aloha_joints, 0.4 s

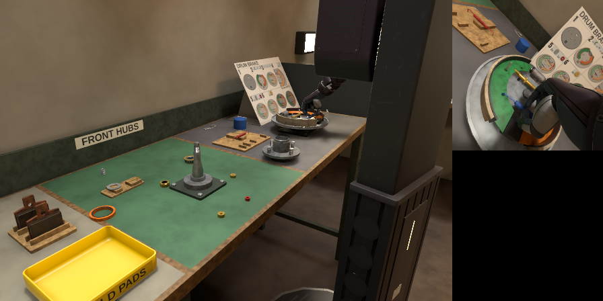R joints 26 82 -65 116 34 -33 48, 379 -316 67, -5 -3 -100, 97 22 -5, 1, tips 15 28 90, 16 46 92, 5 38 54, -8 35 49, -18 35 44. Torso joints 789. Base. Camera -380 765 412, 72 -59 -36, -64 -77 0
[0.453, 1.427, -1.133, 2.033, 0.585, -0.580, 0.837, 0.02, 0.015, 0.028, 0.090, 0.016, 0.046, 0.092, 0.005, 0.038, 0.054, -0.008, 0.035, 0.049, -0.018, 0.035, 0.044, 0.789, 0.000, 0.000, 0.000]

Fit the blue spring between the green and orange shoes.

[0.440, 1.418, -1.138, 2.007, 0.580, -0.543, 0.841, 0.00, 0.015, 0.033, 0.088, 0.017, 0.042, 0.090, 0.005, 0.038, 0.054, -0.008, 0.035, 0.048, -0.018, 0.035, 0.043, 0.789, 0.000, 0.000, 0.000]
